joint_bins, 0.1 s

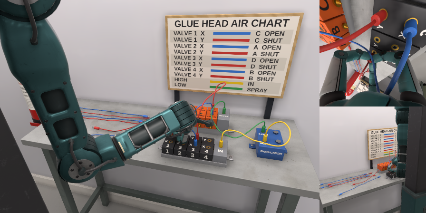R joints 43 -5 109 49 -65 156, 426 -111 61, 37 40 -84, -92 29 -26, 6, tips 0 -13 137, 5 3 132, -13 8 137. Torso joints 766. Base. Camera -189 -326 534, 80 35 -48, 37 -93 -5

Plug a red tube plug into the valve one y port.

122 128 131 117 128 133 0 128 130 126 125 126 125 131 126 125 128 128 128 128
